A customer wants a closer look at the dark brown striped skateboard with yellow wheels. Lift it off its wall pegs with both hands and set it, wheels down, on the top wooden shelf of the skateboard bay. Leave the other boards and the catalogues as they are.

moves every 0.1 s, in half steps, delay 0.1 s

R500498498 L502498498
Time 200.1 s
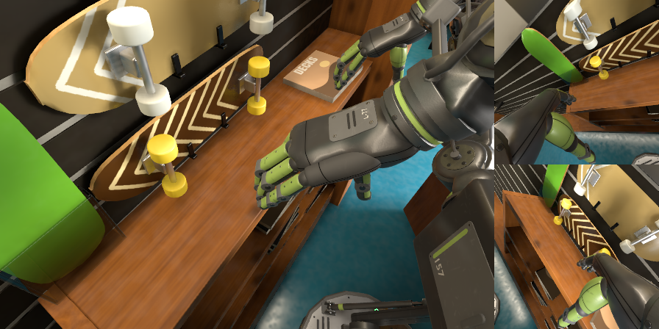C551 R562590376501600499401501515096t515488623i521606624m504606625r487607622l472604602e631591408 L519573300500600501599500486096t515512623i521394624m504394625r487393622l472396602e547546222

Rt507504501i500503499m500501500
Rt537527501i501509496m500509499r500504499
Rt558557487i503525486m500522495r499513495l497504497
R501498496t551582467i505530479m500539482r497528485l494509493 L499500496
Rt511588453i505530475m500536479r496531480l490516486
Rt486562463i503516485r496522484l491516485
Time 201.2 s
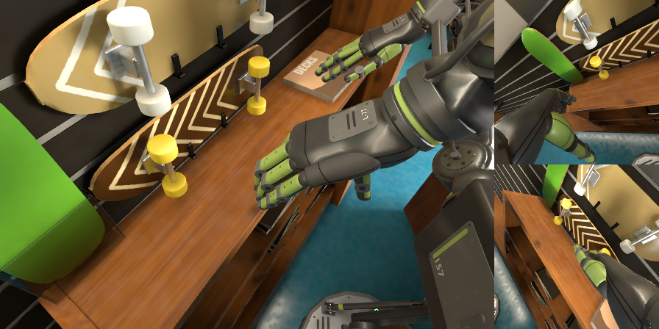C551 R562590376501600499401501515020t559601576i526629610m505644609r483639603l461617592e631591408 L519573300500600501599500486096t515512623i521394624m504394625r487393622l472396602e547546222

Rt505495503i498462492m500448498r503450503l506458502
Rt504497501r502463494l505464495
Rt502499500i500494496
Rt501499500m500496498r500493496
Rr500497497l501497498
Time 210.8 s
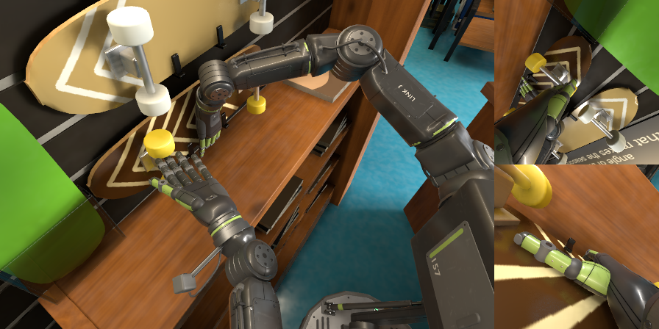C551 R460632400429547552538588473050t623520540i523586606m505584611r486583606l460623585e557579388 L469587329474421556558441443029t556396574i526359600m505346602r482355598l460377585e512602217

R508432492509500512500t499496502 L521470483e504480491
R512428489512500518500t501501495 L528482477i500497496
R513436487515500523500t501503497 L531494475
R517448486515500523500 L533502474
R521460485518498525500t500499505 L537510473
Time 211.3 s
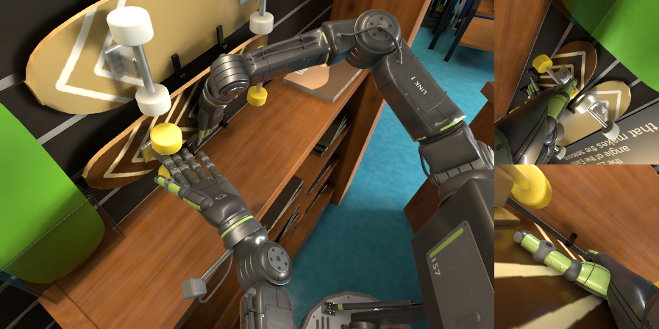C551 R462618398422523557519597486048t624521538i523585606m505584611r487583606l460623585e565572389 L476584325474421556558441443029t556396574i526359600m504346602r482355598l460377585e513599212

R525466482518498525500t499495508 L537516473
R537474473518498525500t498495509e528496516 L546524467e503514477
R549478464518496525500t497494510e531500520 L556530459e504516472
R557484463517496523500t497496509 L561534460e504524472
R556488467517496521500t500503502 L558536465m501501501e502530481
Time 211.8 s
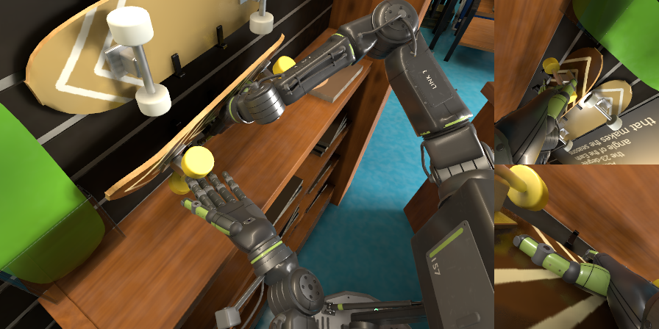C551 R472612392419488557490599507051t622518545i523584606m505584611r487583606l460623585e574570394 L489591316474422556557440444029t556396574i526359600m504346601r482355598l460377585e515602204

R546494476515496519500 L546538476e499534494
R535496484512498518500 L533536484e498534498
R519498492506498507500 L519524494
Lm499501501
R502486498 L505494497
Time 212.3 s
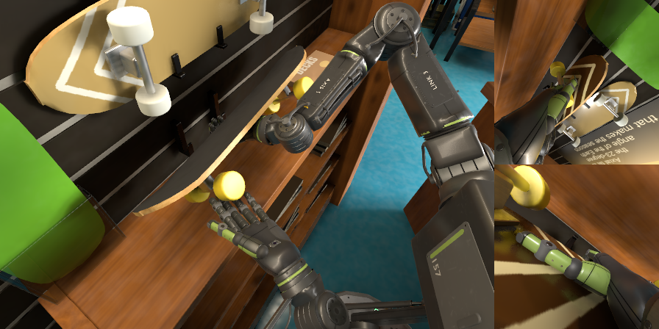C551 R479612388422469554474595517047t623522540i523585606m505584611r486582606l460623585e575573396 L496599313474422556557441444029t556396574i526359600m505347602r482354596l460377585e515607202

R503490495496500493500
hold
Lm498500500r501501502
hold
Lr501502502
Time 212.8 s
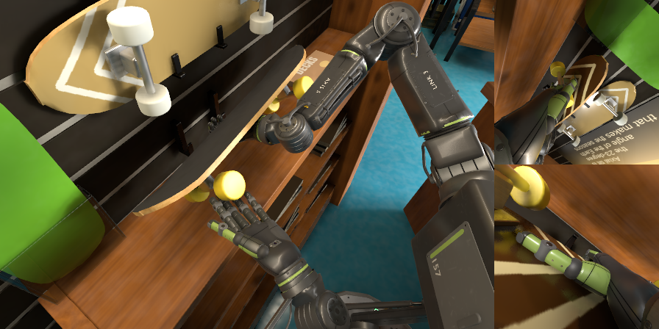C551 R479612388422468554474595517047t623523540i523585606m505584611r486582606l460623585e575573396 L496599313474421556558441444028t556396574i526359600m505347602r482354596l460377585e515607202

Lr501503503
R505494497501500496500 L504502499502498500500r501503503
R510500498507504505500 L507520505497494497500r501501501
R513508501513506513500 L506536511494492491500
R509512502518508517500 L500546516494492489500e489516535
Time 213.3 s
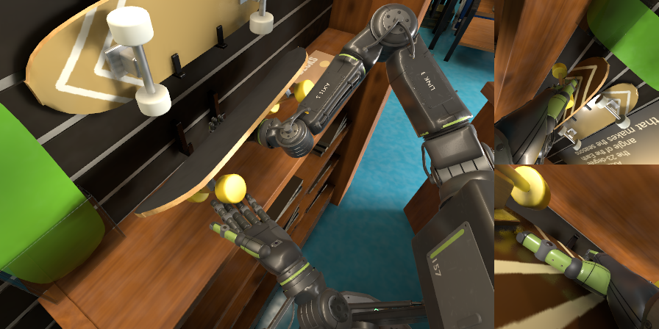C551 R481614388426459553466591524046t623523540i523584605m505584611r486581606l460623585e572574396 L496604315469424557558437448028t555396574i526359600m504347602r483354596l460377585e513609206

R504514501520510518500t500494501 L494550518494492491500e489522535
R500514500520510518500t500490502 L490552519496494493500
R500520500518508515500t499486503e475514489 L487554517496494491500r500503503e495528532
R500512498515504513500t498484506e461528480 L489540515497494495500e494518528
R501514496512504510500t497485509 L494534511499496496500m500502503e497520521
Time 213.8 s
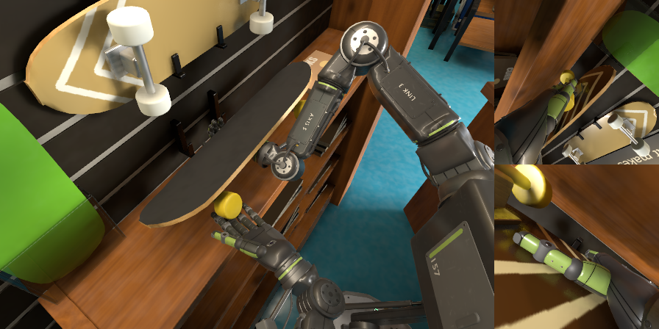C551 R481620389441435548451576542052t624516539i523582605m505584611r487580606l460623585e559581391 L492620320459431559555430456030t555396574i527358599m504345600r483356598l460377585e512616214

R501508496508502507500t496491511 L495524507i500498497r500502502
R501504496504502501500 L503526497502504500500i499498496r500499500
R502498498t501507491 L519524484506508501500i499498496r500498499
Rt501510478i500498500 L537522471511512504500i499499499m501500500r500498498
Ri500499500 L556510465513518505500i500500499m501499499e511528467
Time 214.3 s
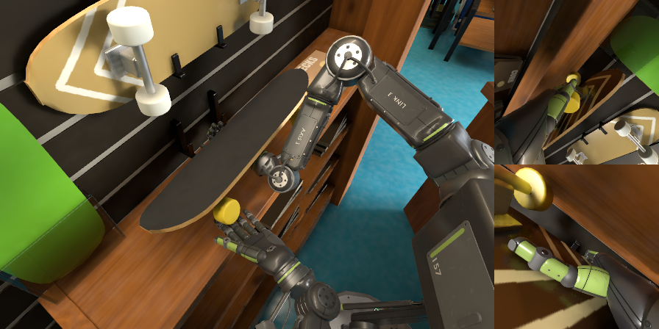C551 R481622389446429546446571545047t624520529i523581605m505584611r487579606l460623585e555585389 L495627319462428558553432450029t555396574i526358599m504347603r483355598l460377585e513623212

Rt498508479 L561492468518520506500e509516467
R502490500t498506486i500501500 L548468483520524506500i500499498r500501500
Rt500503495 L527450500520524506500r500501500
Rt501497510 L509438512520522506500r499497496
R505508497500500498500t502494515i500498500 L491440525518518506500i501502503r499495494
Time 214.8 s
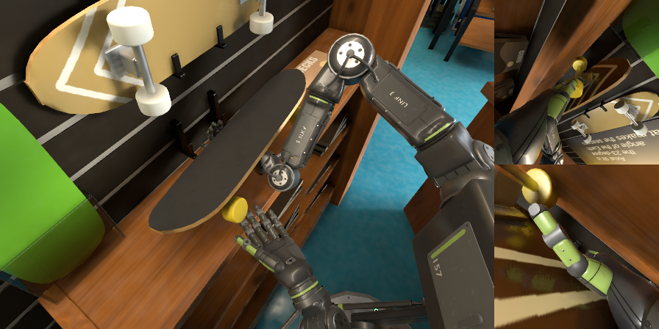C551 R481621389445430545447571546041t622528513i523583605m505584611r487579606l460623585e556584390 L506620316476419553543442430032t555396574i524353592m505346602r483361604l460377585e514624206

Rt501495513 L473454537i503503503e490484529
L464464539505502505500e488478539
Rt500499503 L470468529i504503502
R500494500t500497506 L481476516i501499498
R492502502t500495509 L491482506i501500499r500501500
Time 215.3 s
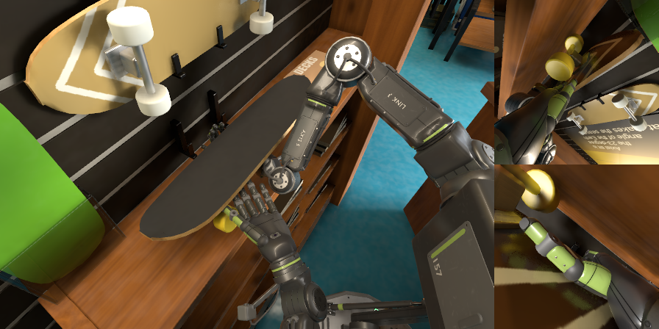C551 R482623389446429545446571546043t623524525i523581605m505584611r487579606l460623585e555586389 L499611325480416550540446426030t555396574i526356596m505346602r483358601l460377585e512620212

R493508504t500493511 Li501501500r500497496
Li501500500
R500502500t500498504 Li501501500
Rt500502497 Li501500499
Rt500504493 Li501501500
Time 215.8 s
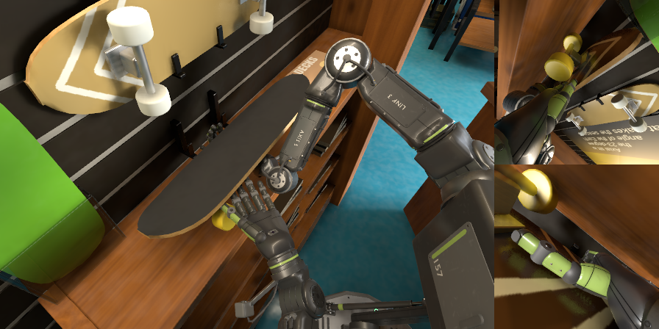C551 R480624389445430546448572546050t624517534i523580605m505584611r487579606l460623585e554586389 L498611325479416551540445427030t555396574i526356596m505346602r483358601l460377585e512619212

Rt500506490 Li502501499
Rt500506490 Li502501499m500501501
Rt500503495 Li502500498
Rt500499501 Li502500498m499501500r500501500
Rt500498504 Li502499496r499497496
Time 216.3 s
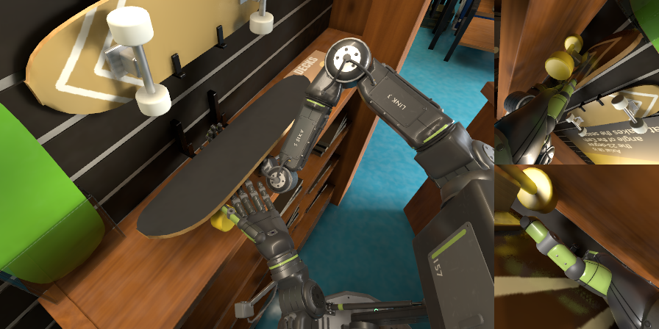C551 R480625390444431546448572546043t624524522i523580605m505584611r487579606l460623585e554586389 L498611325479417551540445427030t555395574i527355596m505346602r483358602l460377585e512619212

Rt500498504 Lt500501501
Rt499509508i500507504m500503502r500501500 Li502498495r499496494
Rt489538525i501528509m500520508r500510505 Li501498495
Rt466562538i502546504m500542508r498532509 Lt500502503i499503505r500497495
Rt438569539i503551489m500557493r497549503 Lt499502503i498505508m501502502r500497495
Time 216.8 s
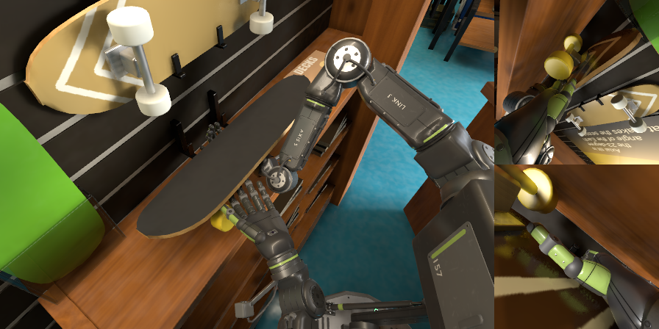C551 R480624390444431546448572546036t615556548i524608614m505605620r486591612l460623585e554586389 L498611325479416551540445427031t555395572i529353590m504346600r482357600l460377585e512619212

Rt440549526i502534484m500544486r497549490 Lt499502504i498503506r500500499
Rt459524512r498531485 Lt500502504i499502504m501502503r500501500
Ri501505494m500508493 Lt499501504i499501502m501502503r500501500
Rm500505495r499506494 Lt500502503i499503503r500496495
Li499501501r500495494
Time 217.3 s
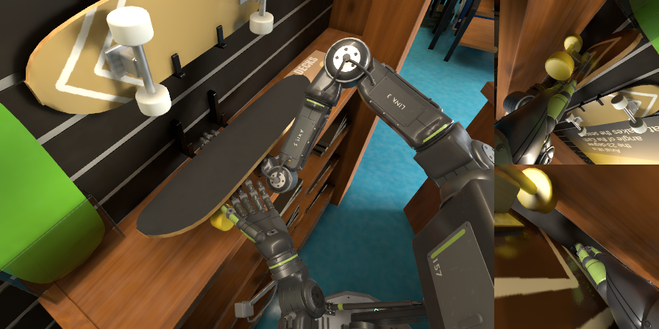C551 R480625390444431546448572546028t556604574i527642597m505650605r483641600l460623585e555586389 L498611325479416551540445427030t555396574i527355595m504347602r483359603l460377585e512619212

R503496495m500503498 Lt501502503i499502502m500501501r500495493
R503498485498494500500r500502499 L502486500t499501503i500503504r500497495
R508500470496488501500r500502499 L500482500t501502503r500501500
R520502451495480497500 L500482500t501502503i500504504
R533500435492474492500e520496516 L500486500i500504504r500501500
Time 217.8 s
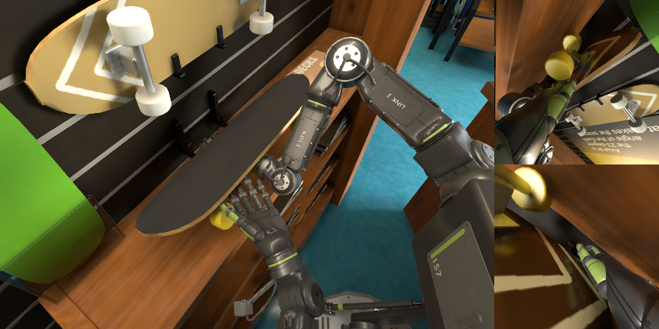C551 R481625385442432544445573541029t555604574i527643597m505653602r482645598l460623585e555586389 L497610325479416551540445427030t554396574i527355595m504346601r483359602l460377585e512619213

R542490431487474480500e539490530 L502488500i500504505r499496494
R548482438483480469500m500500499r500500499e552472530 L502490500t502502503i500504505m500501502r499495493
R555478451478488456500e562456519 Lt503503502r499494492
R559482462474496446500r500500499e571446517 Lr499496495
R564484476471506441500e572448513 Lm500500501r500501500
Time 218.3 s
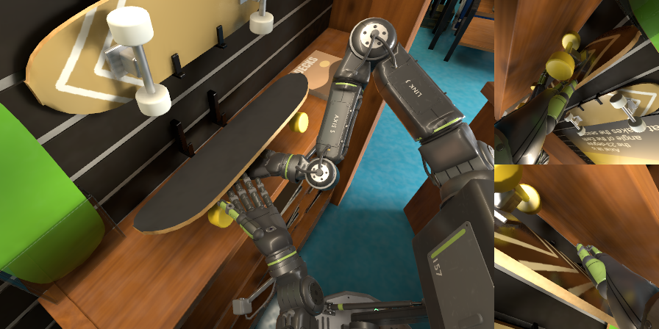C551 R494624369416465542469594516029t555604574i527643597m505653602r482645597l460623585e570576396 L497609326479416551540446426031t556397576i527356596m505346602r483357600l460377585e512618213

R569486487468514439500e570456509 L502494498i499505505
R576486491467518442500r500500501e565466506 L503496495t502501500m500502502
R580484492466522446500e556474504 L507500494t501500500r500495494
R579482489467526454500e541480499 L512508491t502501500i500505505m500501500
R575478488471530463500e526482496 L517514486t502501500
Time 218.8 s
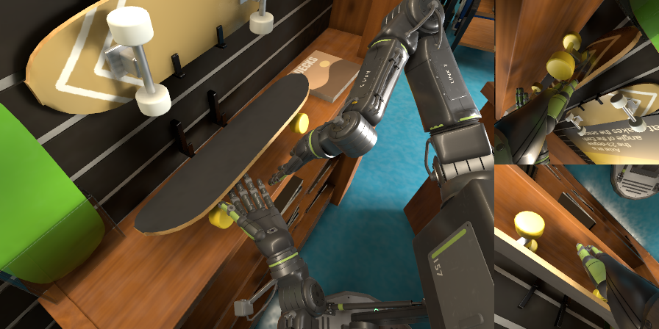C551 R514622367421524557519597486029t555604574i527643597m505653601r482645598l460623585e587568398 L498610325479417551540445427030t557397576i526357597m504348604r483359602l460377585e512619212

R567480487477532472500e515484493 L521524483t501501499i500504505
R560484485484530481500 L521532485t501500500m500499498
R550488487489528488500 L519532485t501500500
R539492489492524492500 L518524488t503501501i501503503m501498497e504520499
R527496492495518495500 L515516493t499501502m501498496e502514502
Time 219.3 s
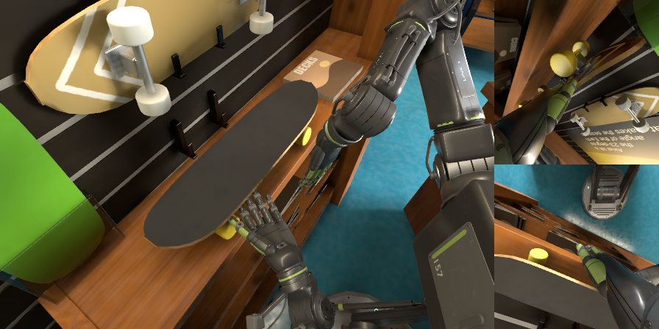C551 R529620365443545569529589465029t555604574i527643597m505653601r482645598l460623585e590564396 L503620321479417551540445427027t557396573i526358599m504349605r483358601l460377585e513625210

R519498492495512497500 L513512495m501498495e502514502
L513510493t500502503i500501501m500497494r500501501e502512500
L514512491t499501502m499497495r499497496
L508510492t498500501i499499499m499499499
Lt499499500i500498497m500501503
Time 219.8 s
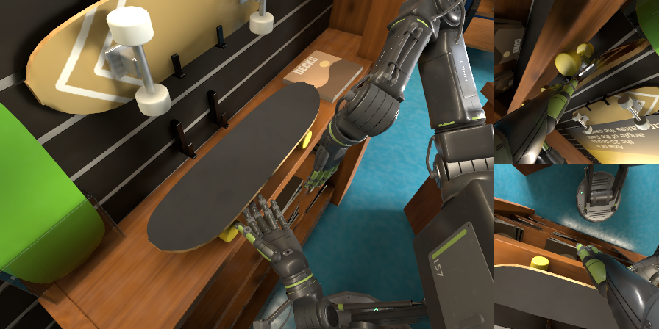C551 R532620364448547571528588462029t555604574i527643597m505653601r482645598l460623585e590563395 L506623320480416550541447426030t556397575i527359600m504345600r483359602l460377585e514628209

Lt500499499i500497497m500501502
L502500498r500497496
hold
Lt501500500r500501500
L502500498r500497496
hold
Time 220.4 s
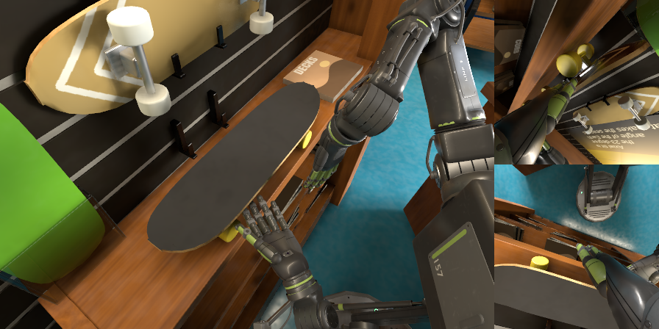C551 R532620364448547571528588462029t555604574i527643597m505653601r482645598l460623585e590563395 L506623319480416550541447426030t557397574i527356597m504347602r483360603l460377585e514629209

hold
Lt499499500
hold
hold
L518502478t496499500
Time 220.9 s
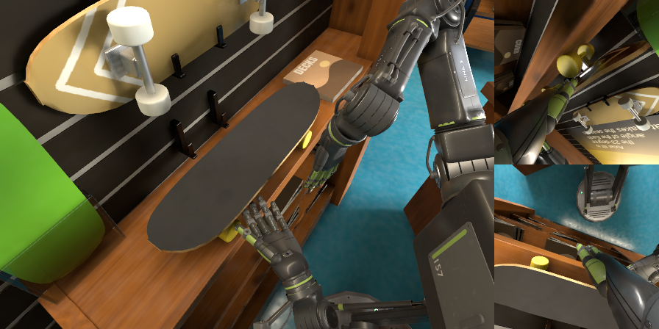C551 R532620364448547571528588462029t555604574i527643597m505653601r482645598l460623585e590563395 L506624319480416550541446426030t557397574i527356597m504347602r483358601l460377585e514629209

L536506457t495498500
L551504433t495498500e517504447
L560500419t501500500e523500438
L557494414e529496426
L549490417t501501500
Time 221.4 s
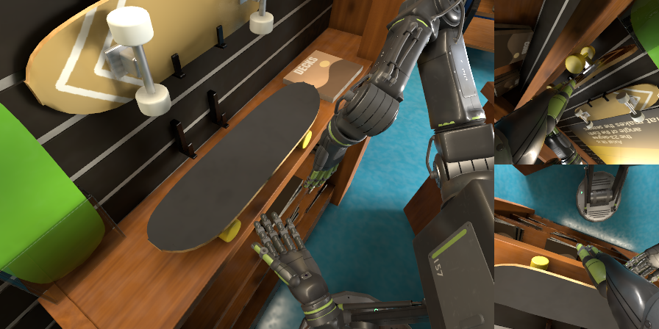C551 R532620364448547571528588462029t555604574i527643597m505653601r482645598l460623585e590563395 L516625307480416550541446426029t553395574i527356597m504347602r483358601l460377585e518629199

L536484431t501501500
L524484450
L512488473t501500500
hold
hold
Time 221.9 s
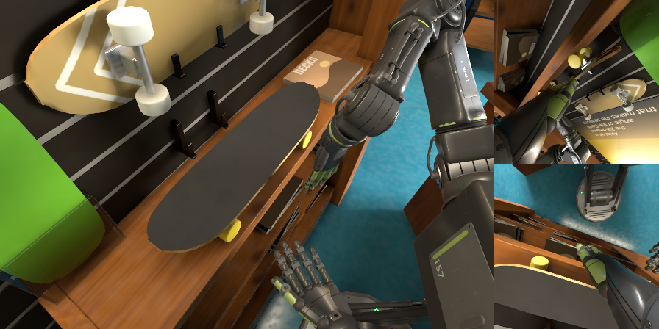C551 R532620364448547571528588462029t555604574i527643597m505653601r482645598l460623585e590563395 L524622291479416550541446426030t556396574i527356597m504347602r483358601l460377585e526628183

hold
Lt501500500
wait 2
Lt499500500
hold
Lt498499500
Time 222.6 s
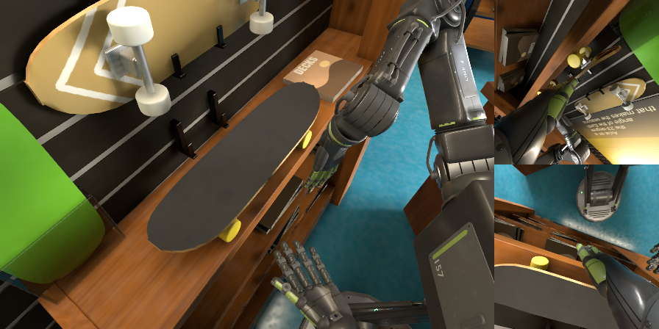C551 R532620364448547571528588462029t555604574i527643597m505653601r482645598l460623585e590563395 L524622291480416550541446426031t557397574i527356597m504347602r483358601l460377585e526628183

Lt499499500
Lt499499500
Lt499500500
hold
Lt497499500
Lt499500500
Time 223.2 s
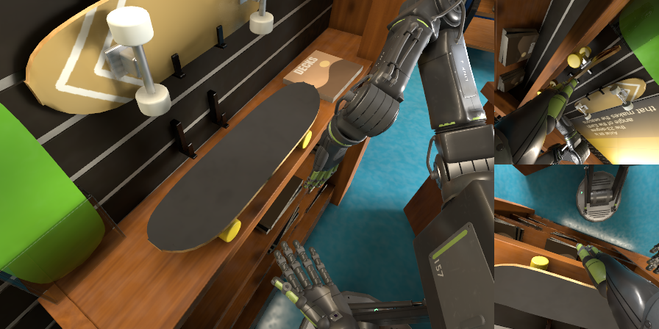C551 R532620364448547571528588462029t555604574i527643597m505653601r482645598l460623585e590563395 L524622291480416550541446426030t556396574i527356597m504347602r483358601l460377585e526628183

Lr500501500
Lr499497496
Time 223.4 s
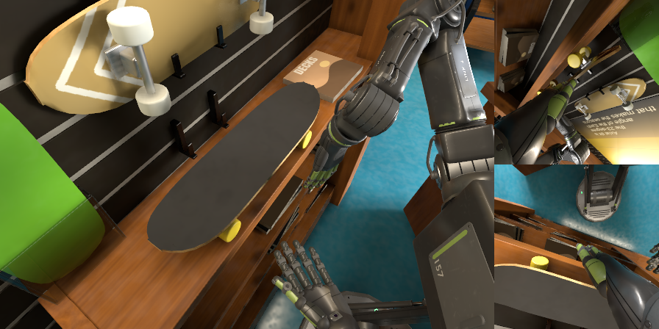C551 R532620364448547571528588462029t555604574i527643597m505653601r482645598l460623585e590563395 L524622291480416550541446426029t554396574i527356597m504347602r483358601l460377585e526628183

Lt501500500
hold
hold
Lr500497496
done
